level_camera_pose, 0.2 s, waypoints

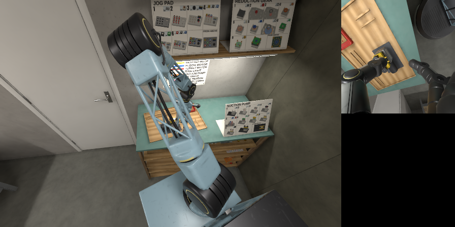R 96 774 644, 0 100 1, -26 0 -97, 49, tips 0 -37 175, 30 124 157, 0 35 178, -30 124 157. Camera 1916, 0 75 66, 100 0 0
R524693411500600501474500403049t500500500i500500500m500500500r500500500

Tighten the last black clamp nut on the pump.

R524693410500600500474500403050i500500501m500501500r500500501
